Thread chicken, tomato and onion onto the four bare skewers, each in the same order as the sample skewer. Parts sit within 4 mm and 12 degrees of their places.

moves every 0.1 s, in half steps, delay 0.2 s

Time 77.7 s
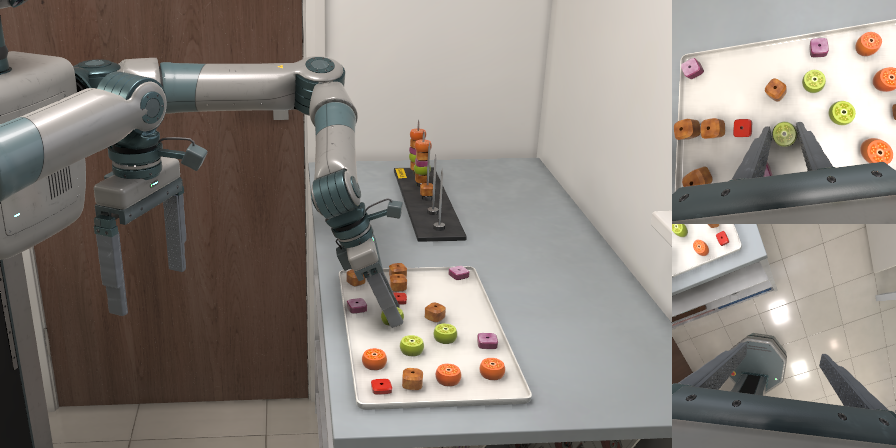C524 R435648517500600500459500409128e379592454 L528705597541591502506500400044e490618677

L499498502500500500497
hold
hold
hold
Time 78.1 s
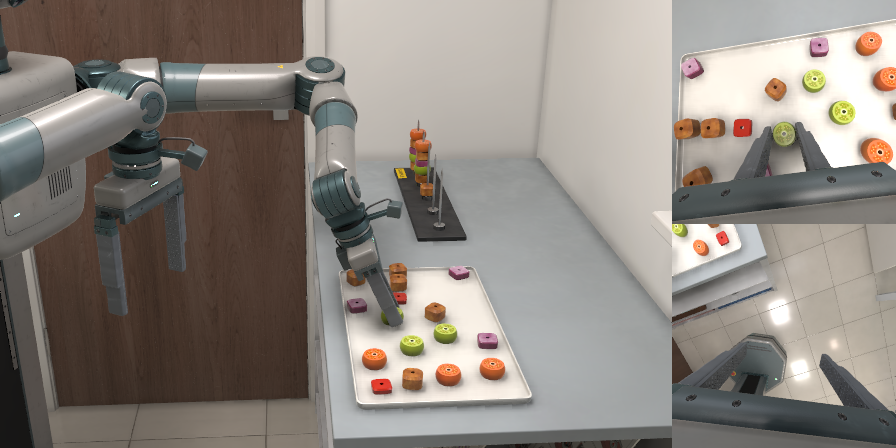C524 R435648517500600500459500409128e379592454 L527705597541591502506500400041e490618676

L499472502
L499446509500500500497
L506420538500500500496
L513410571500500500509
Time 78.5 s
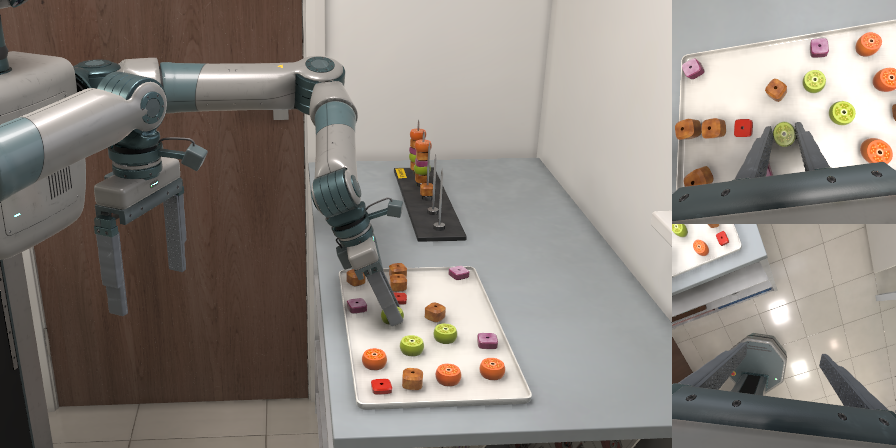C524 R435648517500600500459500409128e379592454 L528703598540591502506500400039e490616677

L521418607500500500497e473456599
L525430629500500500509e462462619
L527444640e456474622
L529452646e448486626
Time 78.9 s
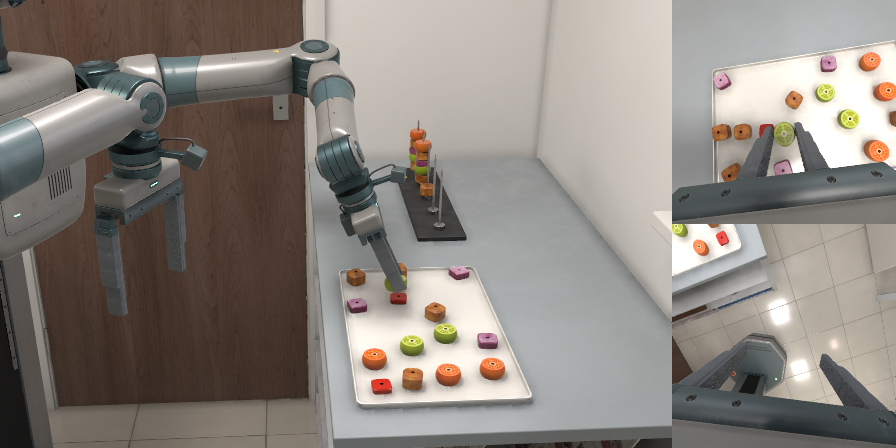C524 R435648517500600500459500409128e379592454 L530690611541591502506500400038e487609691

L529456646500500500497e444488618
L529458649
L529460649
L529460649
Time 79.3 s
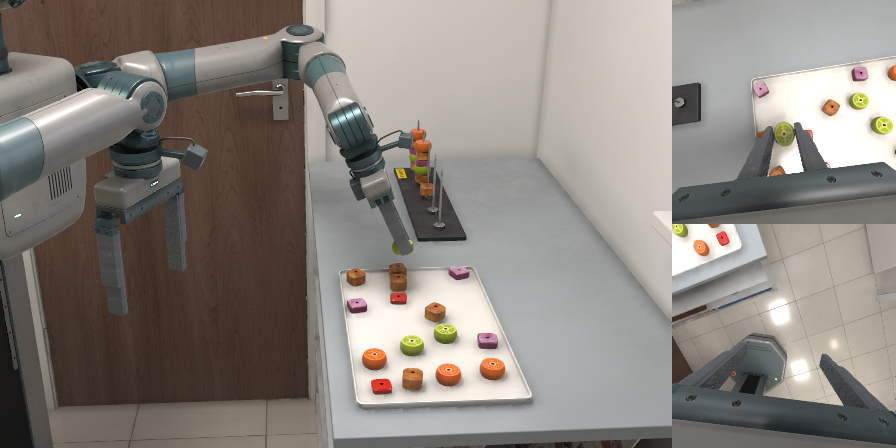C524 R435648517500600500459500409128e379592454 L535683634541591502505500400036e478607711

L529462649
L529462649e435506584
L529464649e436506575
L529464649e434502571
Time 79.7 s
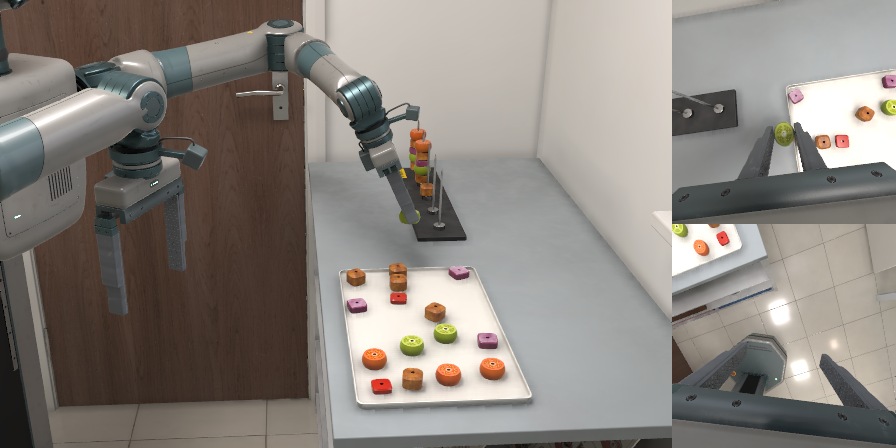C524 R435648517500600500459500409128e379592454 L540678657541591502505499400036e466608727

L529464649
L529464649
L529464649
L529466649
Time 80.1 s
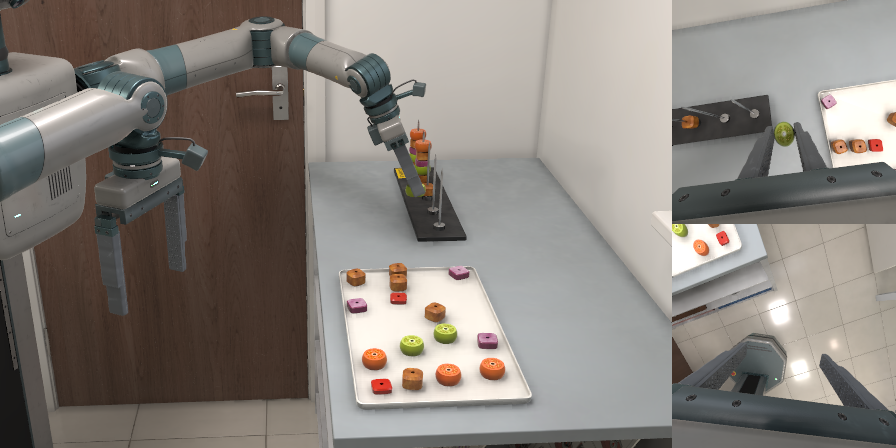C524 R435648517500600500459500409128e379592454 L545672680540591502505499400036e456609738

L529466649
L529468649
L528470650
L528472650
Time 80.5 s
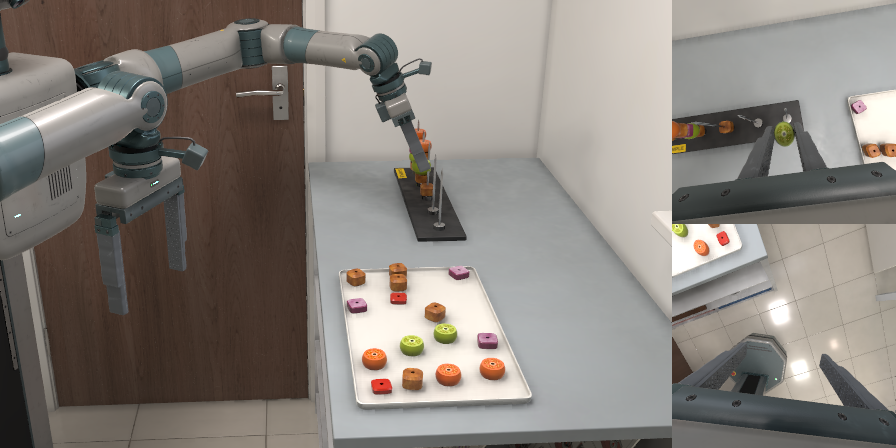C524 R435648518500600500459500409128e379592454 L550668703540591502505499400036e448611744

L527478652
L527484647
L523492628
L519500601
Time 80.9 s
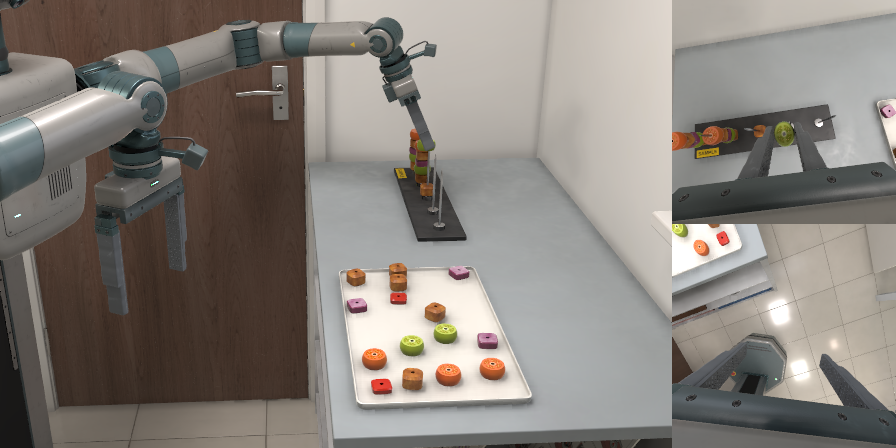C524 R435648517500600500459500409128e379592454 L554664727540592501505499400036e445612747

L511502563
hold
L500498512
hold
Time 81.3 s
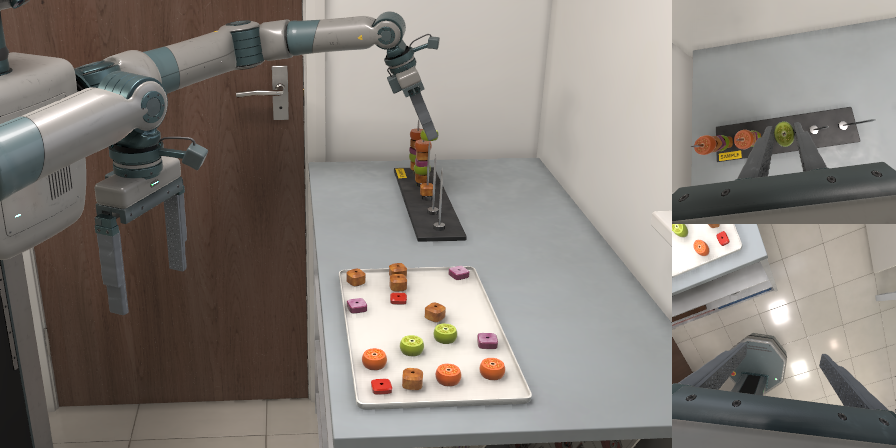C524 R435648518500600500459500409128e379592454 L557665740540591501505499400036e445613747

hold
hold
hold
hold
L497496498
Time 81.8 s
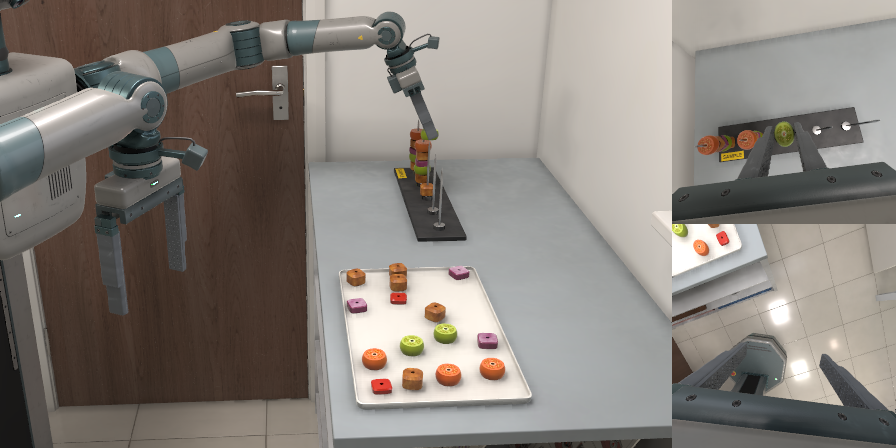C524 R435648517500600500459500409128e379592454 L557665740541591502506500400036e445613747

L496496495
hold
hold
L497496498
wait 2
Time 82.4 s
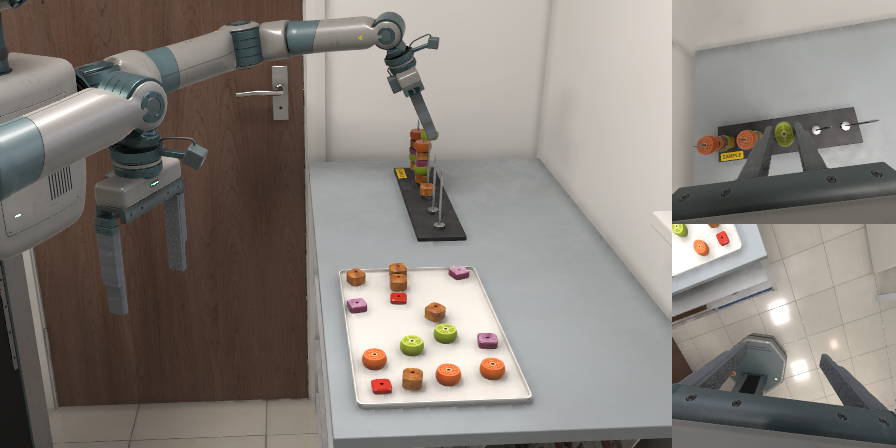C524 R435648517500600500459500409128e379592454 L557665740541591502506500400036e445613747

L497502498
L498510499
L498522499
L497536501
L497566501
L496596499e501510498
